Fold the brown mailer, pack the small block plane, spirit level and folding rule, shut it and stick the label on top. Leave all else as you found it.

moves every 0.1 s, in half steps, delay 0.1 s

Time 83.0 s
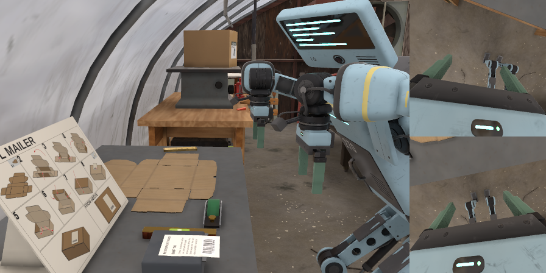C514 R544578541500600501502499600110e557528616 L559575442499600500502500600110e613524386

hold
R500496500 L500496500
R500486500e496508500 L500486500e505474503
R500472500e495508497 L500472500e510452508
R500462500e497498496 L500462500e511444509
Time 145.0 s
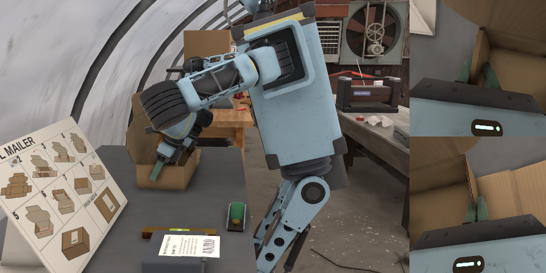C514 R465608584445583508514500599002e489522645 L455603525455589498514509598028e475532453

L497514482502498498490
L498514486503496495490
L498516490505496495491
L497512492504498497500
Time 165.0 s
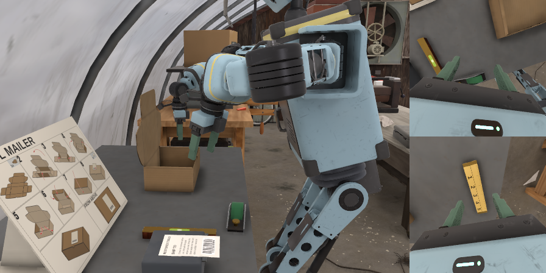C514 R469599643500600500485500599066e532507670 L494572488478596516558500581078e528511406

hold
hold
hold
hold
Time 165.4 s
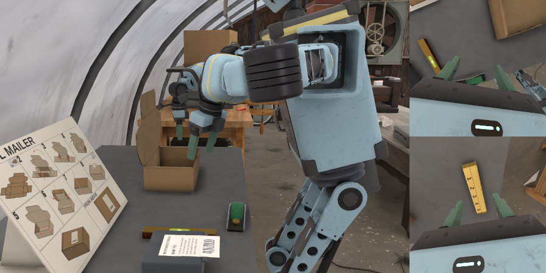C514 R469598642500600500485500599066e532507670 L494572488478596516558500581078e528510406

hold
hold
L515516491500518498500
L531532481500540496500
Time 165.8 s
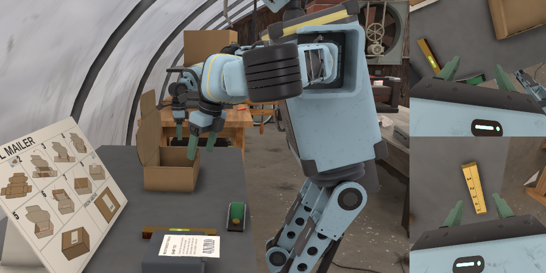C514 R469598642500600500485500599066e532507670 L495572488479596516560500580078e530511405

L544544472500554494500
L553550466500562494500
L555554463500566494500
L553554464500568494500
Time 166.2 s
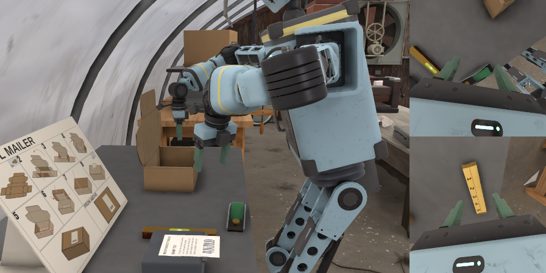C514 R469598642500600500485500599066e532507670 L505582481491597522588497548078e541513400

L553554464498568494500
L551552464498566494500
L544542468498554494500
L534530475498540496500
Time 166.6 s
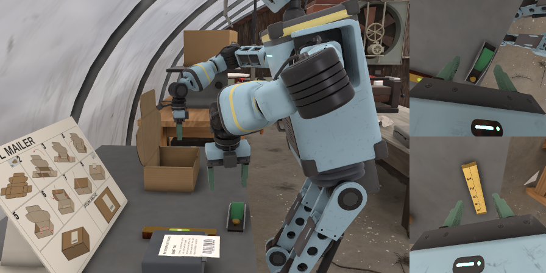C514 R469598642500600500485500599066e532507670 L516594473507598521600493501078e547515398

L517516487498522498500
hold
hold
L500500500500500500500
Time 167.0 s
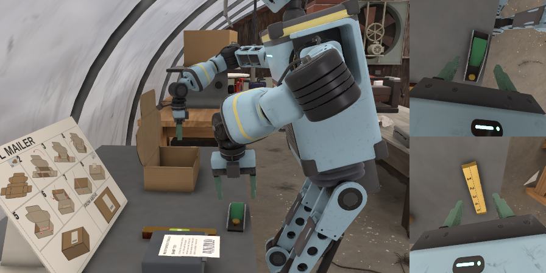C514 R469598642500600500485500599066e532507670 L519597471511598519599492487078e547515398

hold
R500504500500500500497 L500504500500500500496
R504528498 L502524496500498500500
R508554497 L503548492500496500500
R506560498 L502554494e484510505
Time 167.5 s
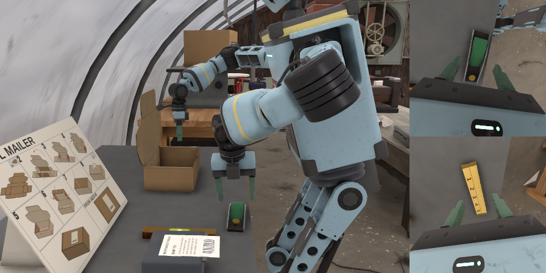C514 R470603642500600500485500599063e531510669 L520601470511598519599492487074e547517398

R502552498500498500460 L500548498500498502460
R500532500500500500460 L500530500500500502460
R500514500500500500460 L502512500500500500460
R500502500500500502466 L502502500500500500460
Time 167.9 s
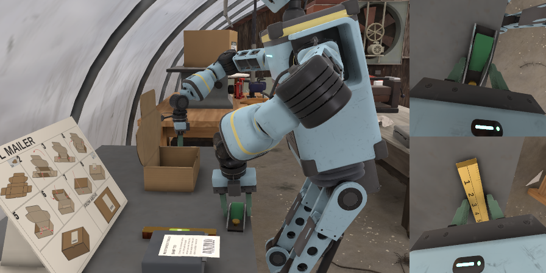C514 R470612642500600500485500599034e529514667 L520609470510598519599492488047e544518399

L502504500500500498490
R500504500 L502504500500500498490
L502504500500498498490
hold
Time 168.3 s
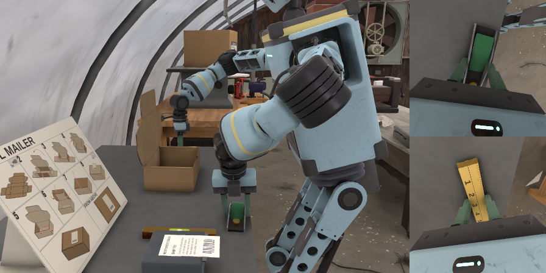C514 R470612642500600500485500599033e529514667 L520609470509598519599493488047e544518399

hold
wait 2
R502472498500498500500 L500472500500500498500
R506440496500492500500e515464515 L496440506
R515418485500472500500e524454518 L478418526500500502490
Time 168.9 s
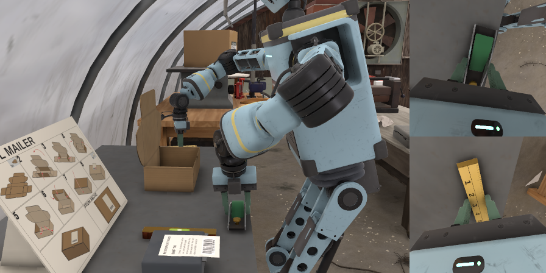C514 R471605641500600500482500598033e531510669 L519603470510598519599492488046e546517398

R532424471500452498500e526462518 L460412545500500504490
R537440465500442500500e525470516 L443420563500500506490
R539460463500438498500e519480513 L436436573500498506500
R537464461500436498500e515482509 L434448582502498506500
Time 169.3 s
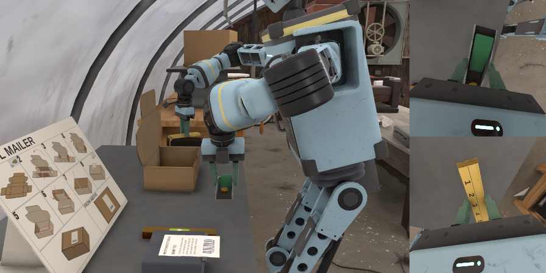C514 R479591633500600500439500579033e536503673 L507586485506598519599496489046e533514403

R541468461500436498500e513484507 L441454587502500506500
R539464461498436500500e515482507 L447458595503500508500
R541466463500438500500e510486505 L452466598500498506500
R539466463500438500500e508486503 L450472600503498508500e418490583
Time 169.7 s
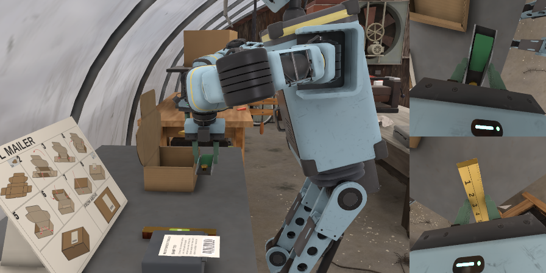C514 R487584625500600500411499547033e539500674 L496579503501598519599501490046e512513418

R539468463500440498500e506486502 L448476599503498508500e429490586
R529470468498450500500 L441476595503498508500e439490585
R524482478500464498500 L441486593502498506500e445496589
R513490489500480498500 L443498589500498506500e455502586
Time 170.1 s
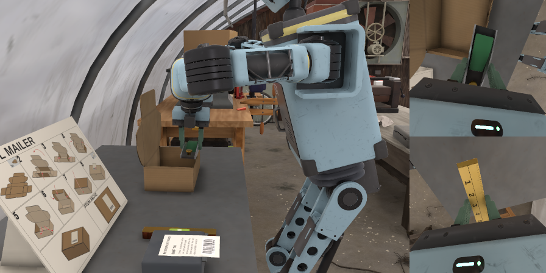C514 R494578618500600500400500508033e540498674 L482575527496598520599506491046e498511438

L444506583501498508500e465508583
L448518578503500508500e472514578
L452528574502500506500e478518574
L457524562502498504500e485516563
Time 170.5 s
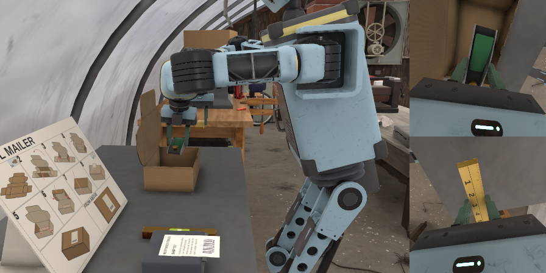C514 R494578618501600500400501507033e540497674 L472579542492598520599510492046e491514457

L466518547502498504500e490514549
L482510524e496508524
L494502504
hold
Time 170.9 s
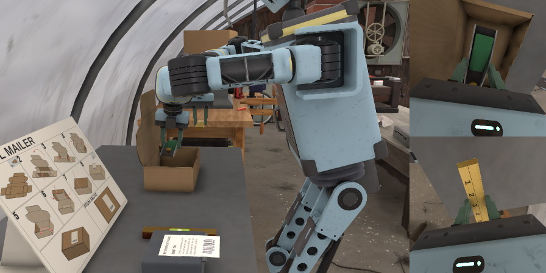C514 R494577618500600500400500507033e540497674 L468582549490597521599512493046e490516464

hold
hold
hold
L500526498
L498558498
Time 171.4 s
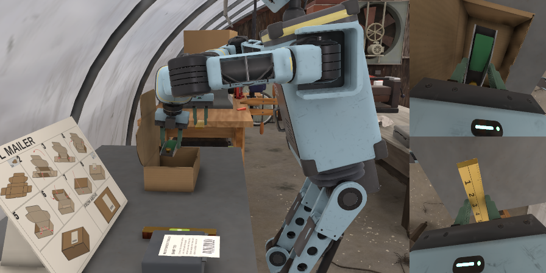C514 R494578618500600500400500507033e540497674 L468582549490597521599512493046e490517463

L498576498500502500500
L496574500
L496566500e505532514
L498554500e503526512
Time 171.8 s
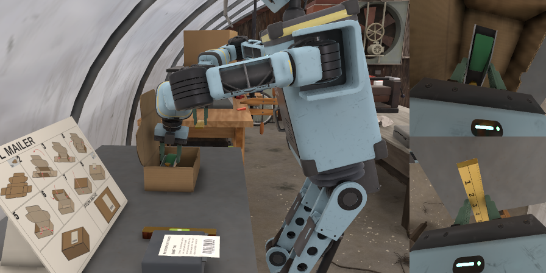C514 R494578618500600500400500507033e540497674 L467600549490597521599512492046e491527466

L498538500e503520508
L500534500500500500510e502518506
L498514502500500502509
L502508500500500500500
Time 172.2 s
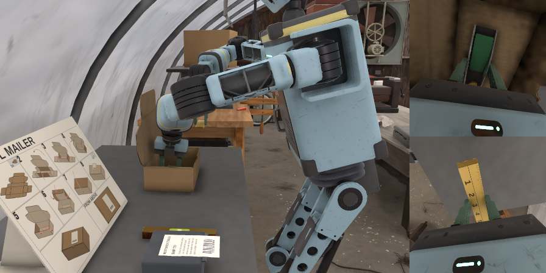C514 R494577618500600500400500507033e540497674 L466608549490597521599512492056e491530468

hold
hold
hold
R496502470 L502468500
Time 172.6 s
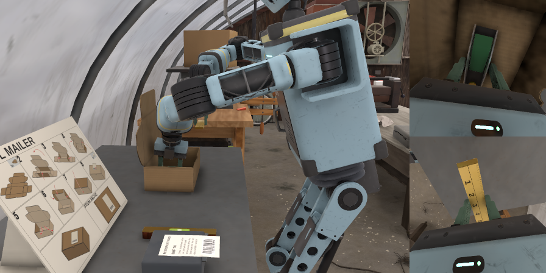C514 R494578618500600500400500507033e540497674 L466608549490597521599512492055e491530468

R489506437 L504434500
R483508411e425490444 L504406498
R480510395e416492429 L507398487500496498503
R477510389e417498420 L510414455498482498500
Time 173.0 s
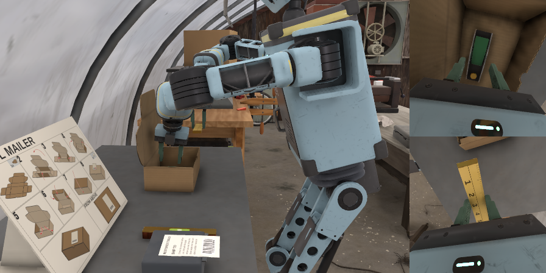C514 R491579600501600500400501507033e525496663 L467589548490597521599512494058e490520463

R479512391e425506418 L514448419494466496500
R482510395e437508421 L512478401496458494500
R482508401e445508418 L512498397496456494500
R482510407e453510419 L512512397496456494500
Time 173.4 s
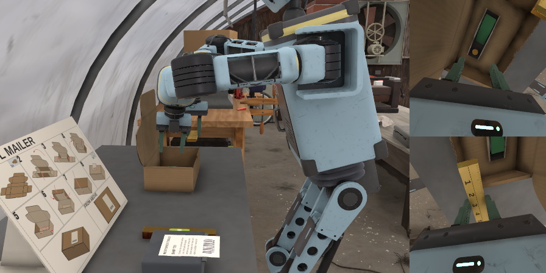C514 R487582577501600500400501507033e510498644 L470583528487598514597509522058e494515447

R483510409e459512419 L512516401497456492500
R482508407e463512417 L512516403497456492500
R483508409e469514418 L512516403497458492500
R486508423 L512518401498458494500
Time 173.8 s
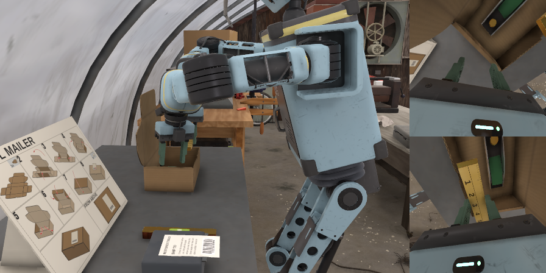C514 R482584554501600500400501507033e501501625 L473587504489599508583504556058e503516430

R487504441 L512516403498458494500e551496436
R495504468 L514518405499458492500e553496440
R499500490 L512516405499458492500e556498443
R500500500 L514518403497458492500
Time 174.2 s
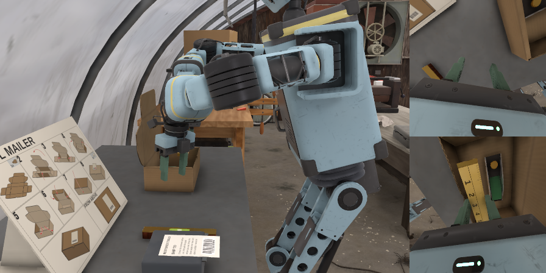C514 R481585548501600500400501507033e500503618 L476590485492600505563501577058e515516416

L512516403498458494500
L512516403498458494500
L512516403497458492500
L512516405497458492500
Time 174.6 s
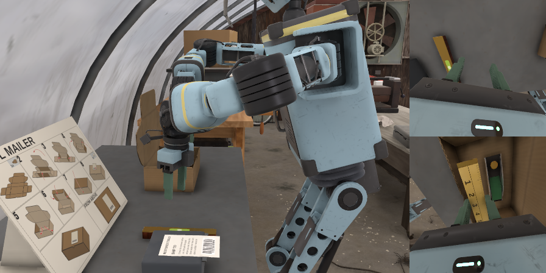C514 R481585548500600500400500507033e500502618 L478594463496600502535500594058e528516406

L513516407498460494500
L512514419498466496500
L509510437498472496500
L505506467
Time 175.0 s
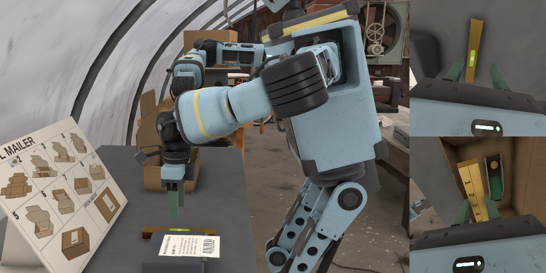C514 R481585548500600500400500507033e500502618 L481597445499600500509500600058e538515401

L501502490500496498500
hold
hold
hold
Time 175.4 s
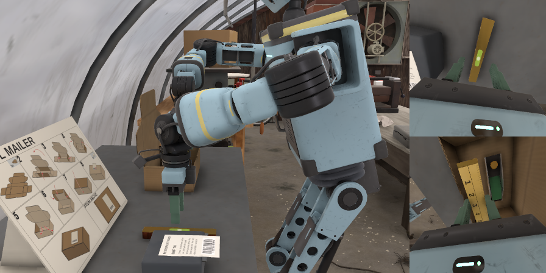C514 R481585548500600500400500507033e500502618 L481597444500600500507500600058e539515401

hold
L498500502
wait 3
R498530500 L502526504500500500496e492498503
R498562500 L506552505
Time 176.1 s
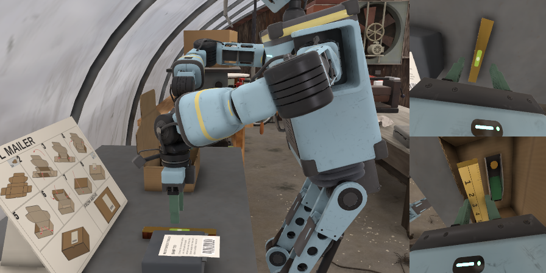C514 R481586548500600500400500507033e500504617 L481598444500600500508500600057e538515401

R498578500 L504560502
R498576500 L502552500500500500460
R500570500e501538486 L502532500500500502460
R502558500 L502512500500500502460
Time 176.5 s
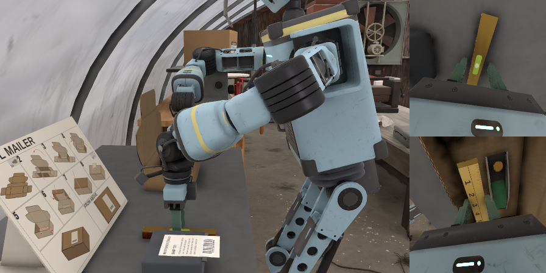C514 R481604548501600500400501507033e499514614 L482610445500600500508500600026e535518403

R500542500 L500502500
R500532500500500502510 L500504500
R500516500
hold
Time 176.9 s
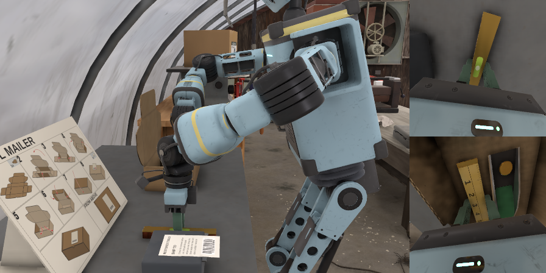C514 R481611549500600500400500507040e500519613 L482610445500600500508500600026e535518403

hold
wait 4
R498498498
hold
hold
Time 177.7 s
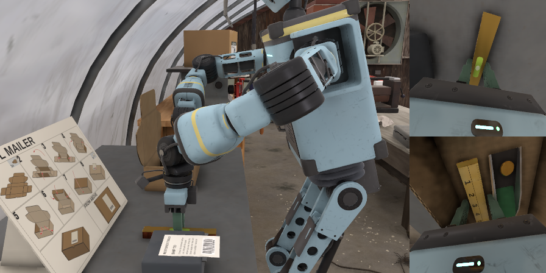C514 R481611548500600500400500507043e499518613 L482610445500600500508500600026e535518403

hold
R500472500 L500474502
R500438500 L499444510500504500500
R500410502e497442516 L497426536500516500500
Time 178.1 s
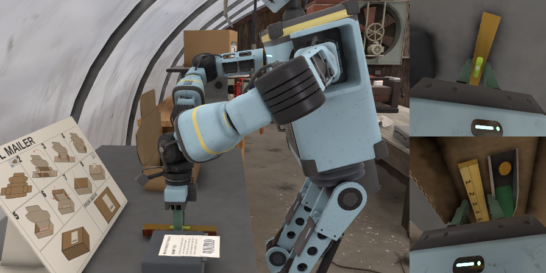C514 R480604548499600500400499507043e499514614 L482604446499600500509500600026e536517402

R500402506498500498460e502436524 L499430564500528500500
R492408527488500499460e513448561 L499444588500538500500
R482422550474500500460e528466602 L498458600500544500500
R478444572464500501471e545490633 L499468606500548498500
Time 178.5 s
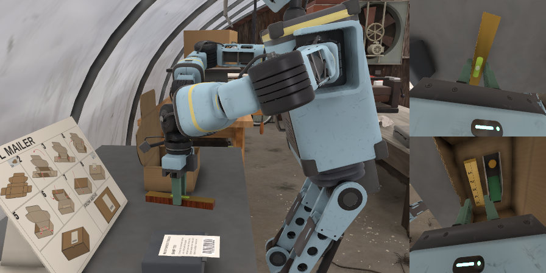C514 R479585554499600490400500507015e502503628 L482592463499600500535500594026e528515406

R473454584458500503500e562508642 L497466609500548500500
R473462588454500502500e575524634 L499470606500548500500
R473458586454500504500 L497472607502548500500
R473458586454500504500 L498478604502546500500e431492570
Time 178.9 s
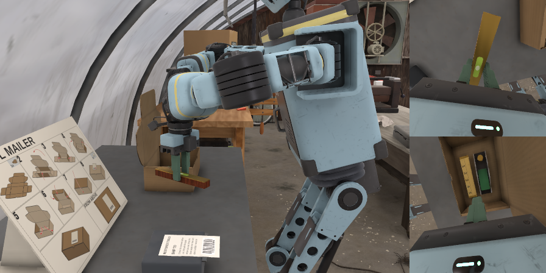C514 R473574573497591458400500507000e518507657 L481585487500600500567500574026e512514419

R473458588454500502500 L500484600500544500500e436492575
R469458589454500502500 L498488596500542500500e442496577
R467462585452500504500 L498492594502540500500e450500578
R456484574452500504500 L499498592502540500500e456504580
